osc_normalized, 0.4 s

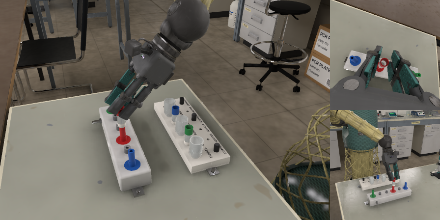R 883 174 148, 65 15 -75, 23 -97 1, 25. Camera 843 707 497, -9 -82 -57, -99 11 1

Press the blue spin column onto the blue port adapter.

[-0.317, -0.153, 0.100, 0.000, 0.000, 0.000, 0.55]
